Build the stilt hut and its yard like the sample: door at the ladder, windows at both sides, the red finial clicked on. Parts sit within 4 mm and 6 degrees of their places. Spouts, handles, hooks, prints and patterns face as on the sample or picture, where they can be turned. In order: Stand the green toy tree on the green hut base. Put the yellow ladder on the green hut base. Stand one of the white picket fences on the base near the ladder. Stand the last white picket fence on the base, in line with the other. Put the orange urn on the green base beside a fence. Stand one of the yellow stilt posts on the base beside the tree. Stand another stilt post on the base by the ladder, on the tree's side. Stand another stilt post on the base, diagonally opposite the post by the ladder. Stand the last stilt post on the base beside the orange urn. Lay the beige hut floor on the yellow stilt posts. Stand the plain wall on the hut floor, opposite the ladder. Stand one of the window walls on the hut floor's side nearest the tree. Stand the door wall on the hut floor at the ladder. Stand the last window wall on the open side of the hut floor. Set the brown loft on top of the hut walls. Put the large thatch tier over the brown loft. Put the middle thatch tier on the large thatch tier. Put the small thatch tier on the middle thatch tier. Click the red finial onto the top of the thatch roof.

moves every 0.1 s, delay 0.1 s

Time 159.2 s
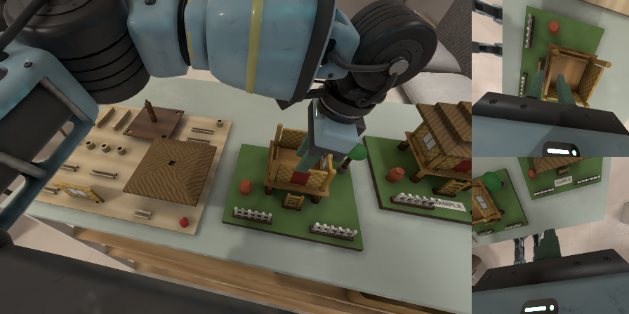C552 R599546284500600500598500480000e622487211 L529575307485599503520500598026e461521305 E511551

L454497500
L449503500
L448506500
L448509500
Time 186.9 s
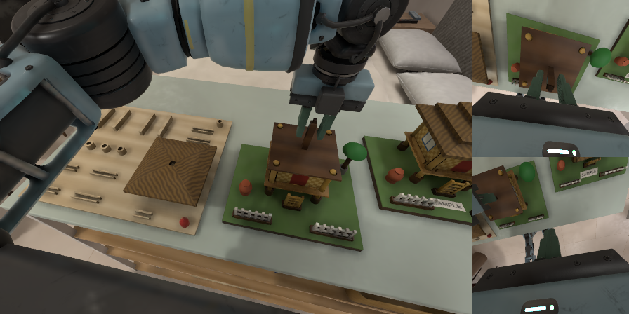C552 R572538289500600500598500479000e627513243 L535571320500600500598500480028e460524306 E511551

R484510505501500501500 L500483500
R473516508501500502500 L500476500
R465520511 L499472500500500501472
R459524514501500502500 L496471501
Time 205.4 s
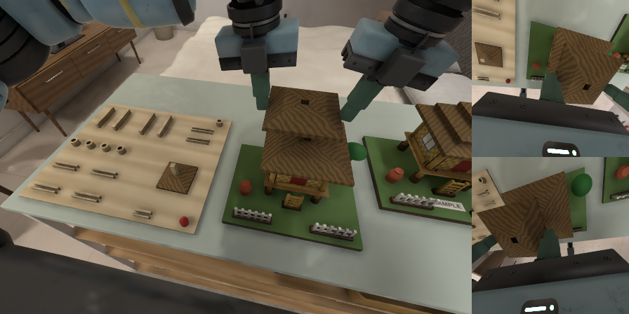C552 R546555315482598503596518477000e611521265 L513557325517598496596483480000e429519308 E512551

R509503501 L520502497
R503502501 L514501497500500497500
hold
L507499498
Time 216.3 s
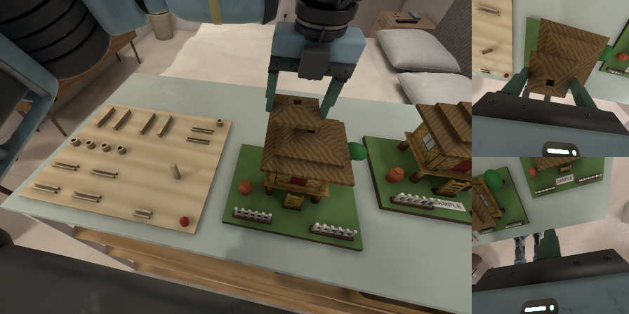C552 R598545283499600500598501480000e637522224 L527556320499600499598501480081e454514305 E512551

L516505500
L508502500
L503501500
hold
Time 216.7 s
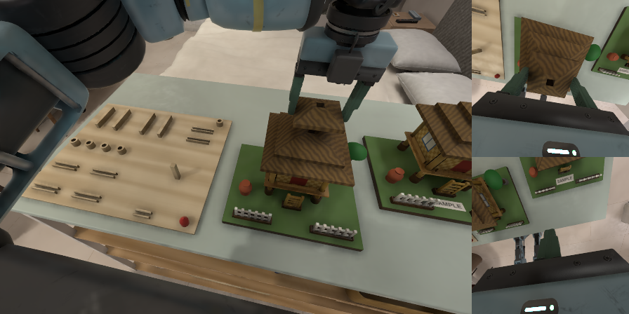C552 R598545283499600500598501480000e637522224 L535558320500600500598500480081e462515303 E511551

hold
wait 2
L500502501
L500505501
L500506500501500499500
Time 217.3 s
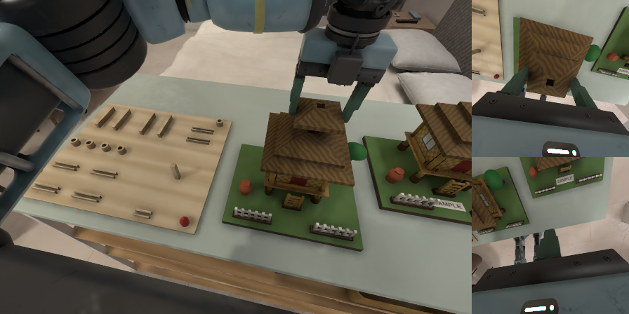C552 R598545283499600500598501480000e637522224 L536559320500600500598500480081e462516303 E512551

L500506500
L499505500
L500505500
L500505500
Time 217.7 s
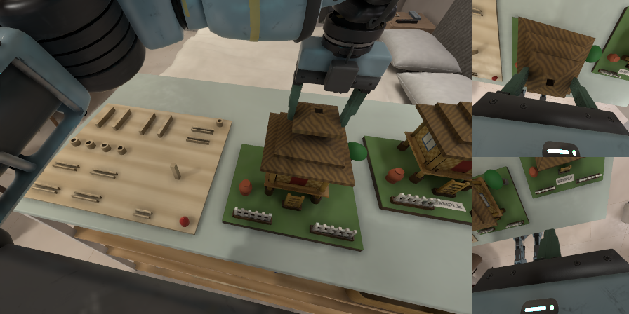C552 R598545283499600500598501480000e637522224 L535561320501600501598500480081e461517304 E512551

L500505500
L500504500
hold
L500500500
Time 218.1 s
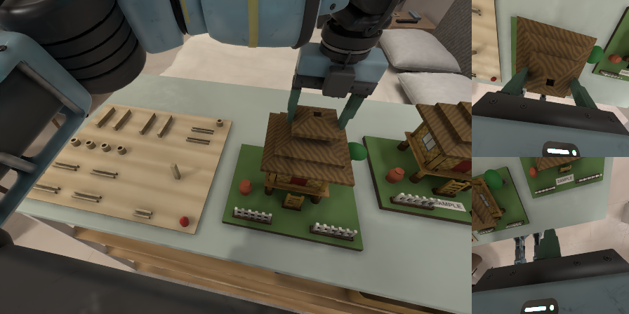C552 R598545283499600500598501480000e637522224 L536563320501600501598500480081e461518304 E512551

hold
L500500500
L500504500
L500509500
L500509500
L500507500
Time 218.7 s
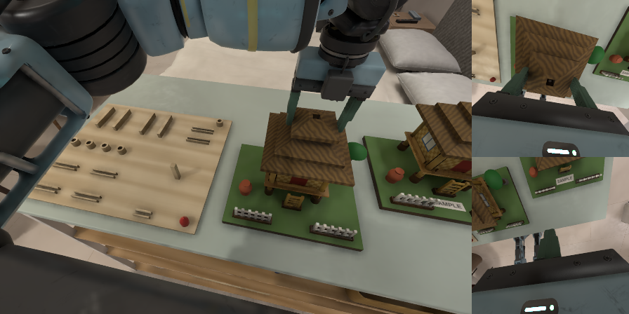C552 R598545283499600500598501480000e637522224 L536565320500600501598500480081e461519304 E512551

L500506500
L500505500
hold
hold
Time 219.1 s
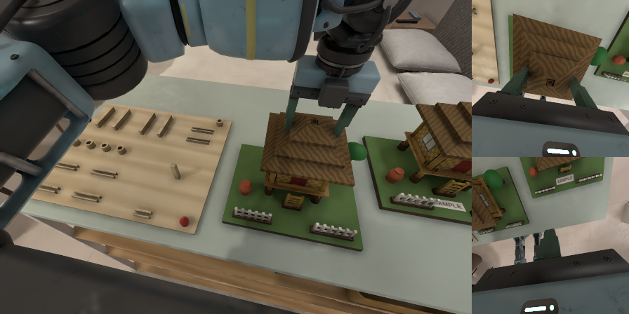C552 R598545283499600500598501480000e637522224 L535568320500600501598500480081e460520305 E512551

L500501500499501500517
hold
L500501500500500500500
hold
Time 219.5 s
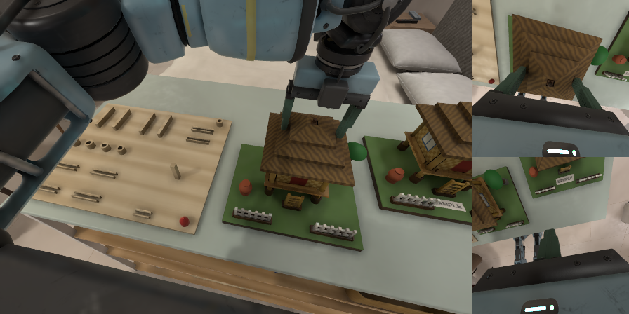C552 R598545283499600500598501480000e637522224 L535568320500600500598500479098e461521305 E512551

hold
hold
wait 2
L500492500
L500484500
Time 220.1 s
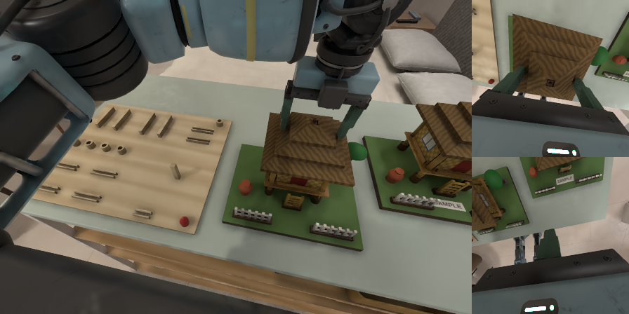C552 R598545283499600500598501480000e637522224 L535568320500600501598500479098e461520305 E512551

L499477499
L496474498499500500460
L486479494498500500460
L475487489498500501460e475490504
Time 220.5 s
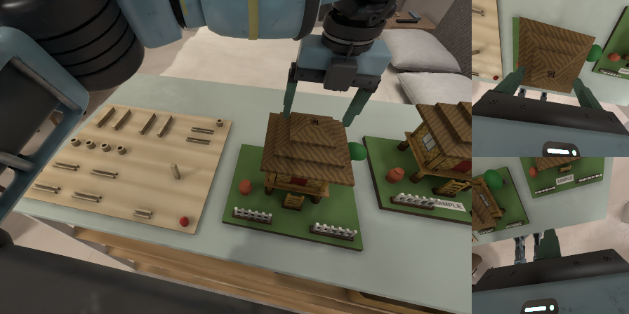C552 R598545283499600500598501480000e637522224 L535559320500600500598500479088e460516304 E511551

L464497484497499501465e463494507
L457504481495499501500
L455510480495500501500
L455513480495500501500
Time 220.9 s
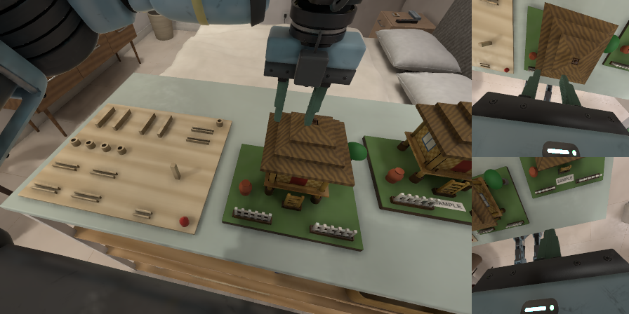C552 R598545283499600500598501480000e637522224 L520556313499600496598500480039e445514307 E511551

L457518480495500501500
L459523481496500501500
L462529483496500501500
L465534485496500501500e466516498
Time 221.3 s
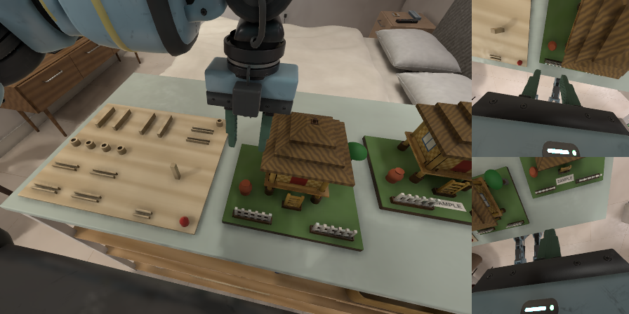C552 R598545283499600500598501480000e637522224 L501564305498599490598499480039e426520308 E512551

L468537486496500501500e469518498
L470538486496500501500e472521496
L471539487497500501500
L472538487497500501500
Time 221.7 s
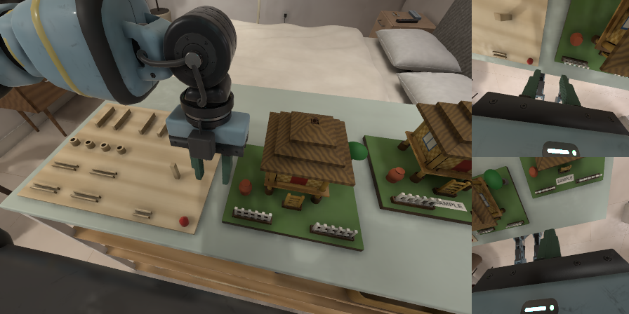C552 R598545283499600500598501480000e637522224 L487580298497599484598500480039e412528307 E511551

L473538487497499501500
L475534489498500501500
L480527491498500500500
L486519493498500500500
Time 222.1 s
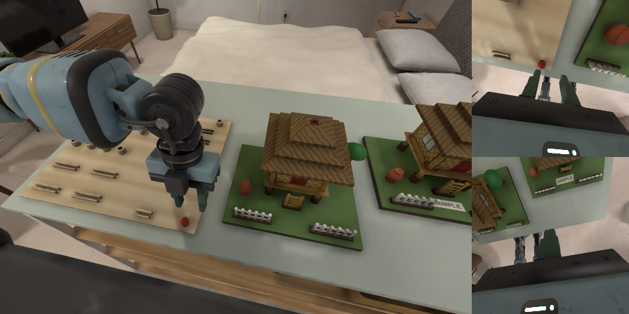C552 R598545283499600500598501480000e637522224 L475597293496598481598500480039e401538304 E511551

L492511496
L495506499
hold
hold
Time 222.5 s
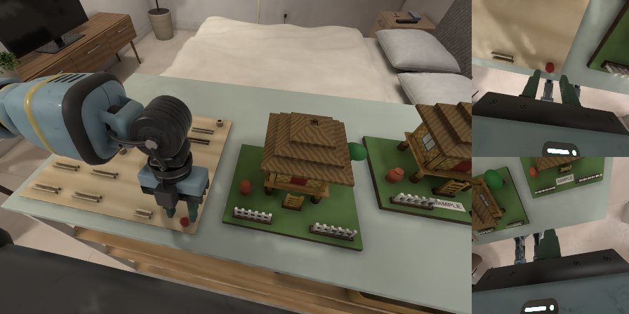C552 R598545283499600500598501480000e637522224 L470603291496598479598500480039e396542302 E511551

L500500500
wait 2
L500504500500500501500
L500509501
L500513501e502503501
